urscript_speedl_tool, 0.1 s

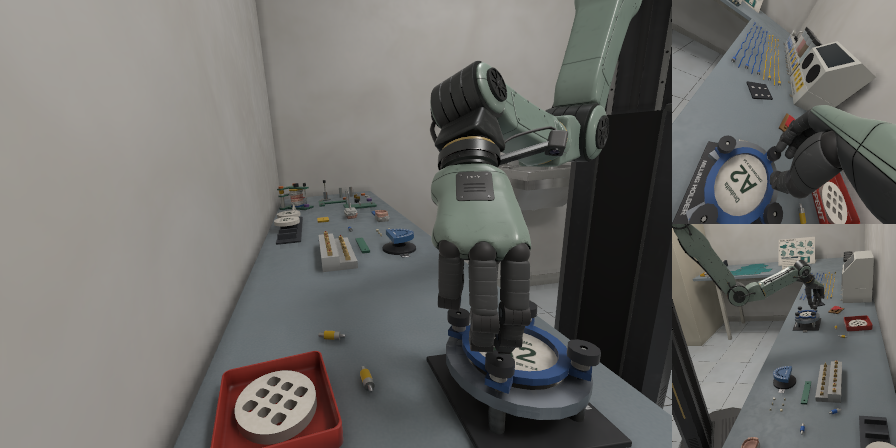R 144 196 296, 0 100 1, -32 1 -95, 32, tips 19 31 149, 31 82 150, 8 82 150, -13 48 80. Camera 317, -2 25 97, 100 8 0

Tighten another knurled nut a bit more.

speedl(in_tool([0.009, 0.050, 0.072, 0.01, 0.01, -0.42]), a=5)
rq_move(183)
set_thumb([0.000, 0.000, 0.000])
set_index([0.000, 0.000, 0.000])
set_middle([0.000, 0.000, 0.000])
set_ring([0.000, 0.000, 0.000])
